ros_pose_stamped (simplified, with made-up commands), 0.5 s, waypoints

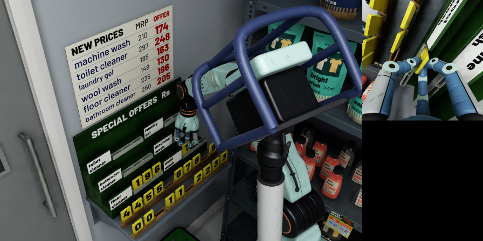R 479 -103 960, 1 5 -100, 100 1 1, 2, tips 0 -13 146, 6 5 145, -6 4 146. Base. Camera -254 697 1954, 54 -56 -63, -73 -69 0
pose: {position: {x: 0.4790, y: -0.1034, z: 0.9597}, orientation: {x: -0.704, y: -0.709, z: -0.020, w: 0.015}}
gripper: {position: 0.0022}
thumb: {thumb_x: 0.0000, thumb_y: -0.0126, thumb_z: 0.1464}
index: {index_x: 0.0056, index_y: 0.0047, index_z: 0.1453}
middle: {middle_x: -0.0061, middle_y: 0.0042, middle_z: 0.1461}
base: {forward: 0.0000, left: 0.0000, turn_left: 0.000}

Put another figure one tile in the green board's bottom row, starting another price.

pose: {position: {x: 0.4791, y: -0.1035, z: 0.9594}, orientation: {x: -0.705, y: -0.709, z: -0.017, w: 0.010}}
gripper: {position: 0.0186}
thumb: {thumb_x: 0.0000, thumb_y: -0.0191, thumb_z: 0.1467}
index: {index_x: 0.0135, index_y: 0.0088, index_z: 0.1465}
middle: {middle_x: -0.0147, middle_y: 0.0085, middle_z: 0.1464}
base: {forward: -0.0001, left: 0.0002, turn_left: 0.000}
